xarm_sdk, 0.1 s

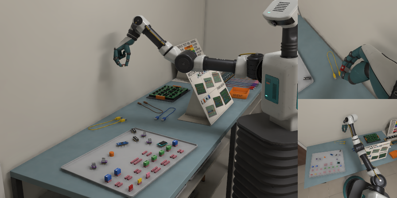R 550 -587 315, 1 30 -95, 91 -40 -12, 15, tips 16 30 125, 24 60 126, 6 60 126, -10 41 61, -21 40 55. Base. Camera 1047 1146 722, -33 -89 -31, -94 34 0
arm.set_servo_cartesian([550.3, -587.2, 314.7, -172.7, -16.0, 63.9])
arm.set_gripper_position(129)
arm.move_thumb(16.0, 30.1, 125.1)
arm.move_index(24.0, 59.8, 125.9)
arm.move_middle(6.4, 59.6, 125.8)
arm.move_ring(-9.7, 40.8, 61.0)
arm.move_little(-21.3, 40.3, 54.8)
base.move(0.0, 0.0, 0.0)

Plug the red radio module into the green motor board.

arm.set_servo_cartesian([550.5, -586.8, 314.8, -172.7, -16.0, 63.9])
arm.set_gripper_position(2)
arm.move_thumb(15.9, 36.9, 123.4)
arm.move_index(23.0, 56.4, 125.1)
arm.move_middle(6.2, 56.6, 124.9)
arm.move_ring(-9.8, 40.5, 61.2)
arm.move_little(-21.0, 40.3, 54.6)
base.move(-30.3, -29.4, -0.4)
